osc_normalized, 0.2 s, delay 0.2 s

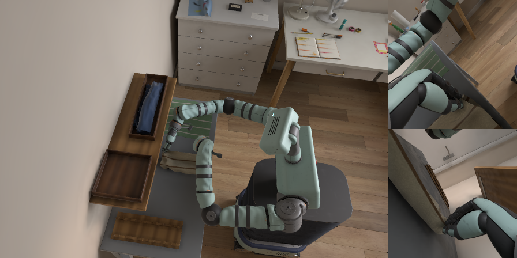R 699 -77 847, 38 42 -83, 8 88 48, 0, tips 14 36 105, 18 47 105, 4 43 107. L 492 -72 849, -2 18 -98, 2 98 18, 0, tips 13 -29 105, 19 -41 105, 3 -43 106. Base. Camera 522 623 2111, 3 -55 -83, -99 -11 4

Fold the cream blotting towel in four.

[0.000, -0.088, -0.065, 0.013, 0.069, 0.039, 1.00, 0.000, 0.000, 0.000, 0.000, 0.000, 0.000, 0.000, 0.000, 0.000, 0.002, -0.091, -0.068, 0.011, -0.010, -0.005, 1.00, 0.000, 0.000, 0.000, 0.000, 0.000, 0.000, 0.000, 0.000, 0.000, 0.000, 0.000, 0.000]
